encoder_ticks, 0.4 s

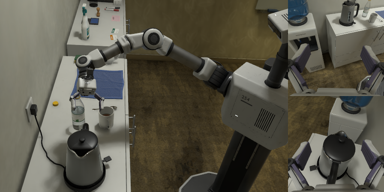R joints 135 44 60 43 -69 63, 684 -474 316, 57 74 -35, 82 -53 20, 96. L joints 167 44 106 42 -50 71, 548 280 395, 42 -87 -28, -90 -43 -1, 96. Torso joints 698. Camera 1209 194 1061, -63 -48 -62, -66 75 9
3588,2547,2729,2540,1265,2762,96,3946,2543,3252,2523,1484,2852,96,698

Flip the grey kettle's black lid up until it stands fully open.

3538,2531,2780,2668,1361,2806,96,3946,2544,3252,2522,1484,2852,96,698
